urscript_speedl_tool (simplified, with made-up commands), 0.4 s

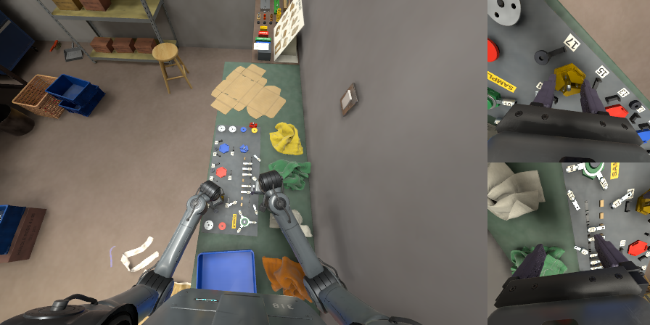R 94 774 148, 0 100 0, -100 0 7, 94. L -141 886 137, 0 100 0, -44 0 90, 48. Base. Camera 926, 0 93 36, 100 0 0

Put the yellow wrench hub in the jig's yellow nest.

right: speedl(in_tool([0.000, 0.000, 0.000, 0.00, 0.00, 0.00]), a=5)
right: rq_move(0)
left: speedl(in_tool([0.000, 0.000, 0.000, 0.01, 0.00, 0.02]), a=5)
left: rq_move(85)
set_base([0.000, 0.000, 0.000])
